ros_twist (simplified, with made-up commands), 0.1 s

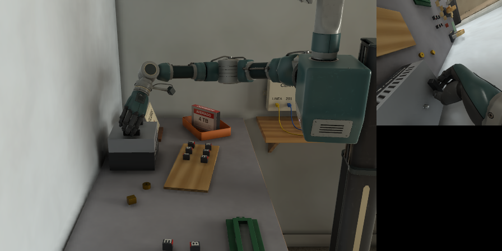R 665 -128 146, 41 9 -91, -22 98 0, 14, tips 15 33 124, 20 62 126, 3 61 126, -13 56 121, -27 57 110. Base. Camera 273 1168 690, 13 -92 -37, -99 -14 -1

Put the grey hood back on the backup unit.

twist: {linear: {x: 0.000, y: -0.003, z: 0.107}, angular: {x: 0.00, y: 0.00, z: 0.00}}
gripper: {position: 0.019}
thumb: {thumb_x: -0.002, thumb_y: -0.034, thumb_z: -0.004}
index: {index_x: -0.001, index_y: 0.025, index_z: -0.004}
middle: {middle_x: 0.001, middle_y: 0.028, middle_z: -0.004}
ring: {ring_x: 0.000, ring_y: 0.037, ring_z: 0.000}
little: {little_x: 0.000, little_y: 0.033, little_z: 0.000}
cmd_vel: {linear: {x: 0.000, y: 0.000}, angular: {z: 0.00}}
